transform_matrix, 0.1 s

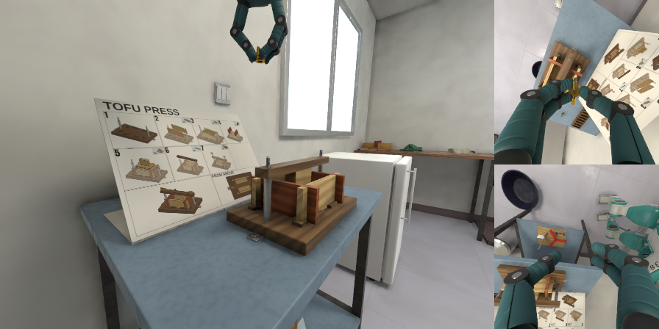R 405 -188 178, -3 25 -97, -100 1 3, 44, tips 0 -31 145, 12 30 146, -12 30 146. L 536 195 342, 0 0 -100, -14 99 0, 5, tips 0 11 144, 12 -11 145, -12 -11 146. Base. Head 27 9. Camera 184 42 189, 88 45 -15, 45 -89 0
right matrix: -0.014 -0.999 -0.028 0.405 -0.967 0.007 0.253 -0.188 -0.253 0.031 -0.967 0.178; gripper: 0.044; thumb: 0.000 -0.031 0.145; index: 0.012 0.030 0.146; middle: -0.012 0.030 0.146
left matrix: -0.990 -0.142 0.003 0.536 -0.142 0.990 0.004 0.195 -0.004 0.004 -1.000 0.342; gripper: 0.005; thumb: 0.000 0.011 0.144; index: 0.012 -0.011 0.145; middle: -0.012 -0.011 0.146
base: 0.000 0.000 0.000
head: 0.467 0.150

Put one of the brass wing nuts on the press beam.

right matrix: -0.014 -0.999 -0.028 0.405 -0.967 0.007 0.254 -0.188 -0.253 0.031 -0.967 0.179; index: 0.012 0.029 0.146
left matrix: -0.994 -0.108 0.007 0.538 -0.108 0.994 -0.004 0.184 -0.007 -0.004 -1.000 0.311; gripper: 0.000; thumb: 0.000 -0.015 0.129; index: 0.012 0.010 0.135; middle: -0.012 0.013 0.134
